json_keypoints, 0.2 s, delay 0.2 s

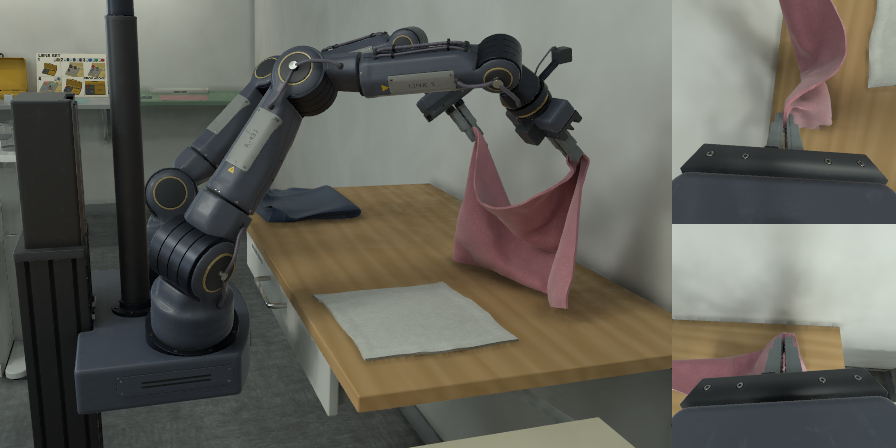R 682 -297 1155, 75 11 -65, 14 -99 0, 3. L 643 -33 1145, 53 -38 -75, -82 -4 -56, 3. Base. Camera -44 -1271 1354, 29 91 -28, 95 -30 3
{"right": {"points": [591.3, -309.9, 1232.9, 680.1, -285.4, 1155.1, 683.4, -308.6, 1155.1]}, "left": {"points": [578.8, 12.9, 1235.3, 633.6, -33.3, 1138.3, 652.4, -32.4, 1151.2]}, "base": [0.0, 0.0, 0.000]}

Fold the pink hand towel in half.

{"right": {"points": [574.7, -292.1, 1269.4, 667.7, -273.6, 1195.2, 669.6, -295.0, 1195.3]}, "left": {"points": [569.8, 50.6, 1270.4, 640.7, 13.9, 1180.2, 655.4, 14.8, 1193.7]}, "base": [0.0, -0.2, 0.000]}
